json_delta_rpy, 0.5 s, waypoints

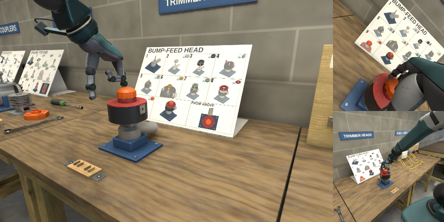R 480 157 164, 0 0 -100, 95 32 0, 55, tips 15 0 125, 17 96 125, 6 44 74. Base. Camera 324 -363 263, 50 82 -29, 85 -53 -2

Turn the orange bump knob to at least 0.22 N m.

{"arm": {"position": {"x": 2.9, "y": -42.2, "z": -0.9}, "rotation": {"roll": 0.0, "pitch": 0.1, "yaw": -5.0}, "grip": 0.44, "thumb": {"thumb_x": 0.1, "thumb_y": 0.1, "thumb_z": 0.0}, "index": {"index_x": -4.3, "index_y": -7.3, "index_z": -0.3}, "middle": {"middle_x": 0.0, "middle_y": -0.4, "middle_z": -0.6}}, "base": {"forward": -0.2, "left": 0.0, "turn_left": 0.0}}
